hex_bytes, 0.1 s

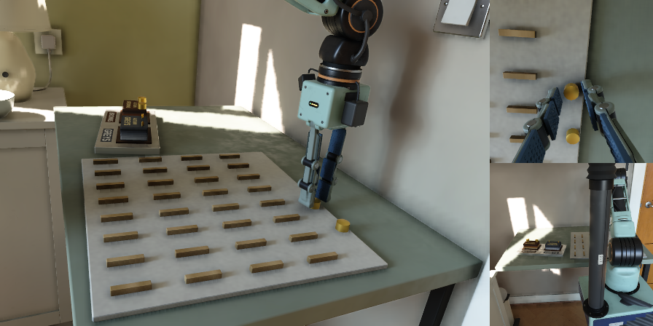R 151 281 612, 0 100 0, 76 0 64, 31. Base. Camera 319, 4 37 93, 99 -11 0

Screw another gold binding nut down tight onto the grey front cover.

80480380B800800800E41800800800
